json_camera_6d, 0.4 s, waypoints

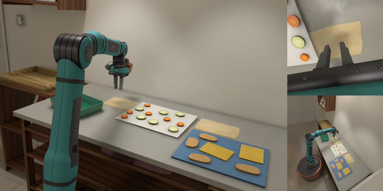R -149 -50 1556, -4 95 32, -89 -18 42, 24. Camera 600, 7 -94 -33
{"arm": {"position": [-0.149, -0.050, 1.556], "rotation": [-0.455, 0.266, -0.850, -0.889, -0.184, 0.419], "gripper": 0.024}}

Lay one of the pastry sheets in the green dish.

{"arm": {"position": [-0.214, -0.048, 1.643], "rotation": [-0.465, 0.271, -0.843, -0.884, -0.185, 0.429], "gripper": 0.024}}
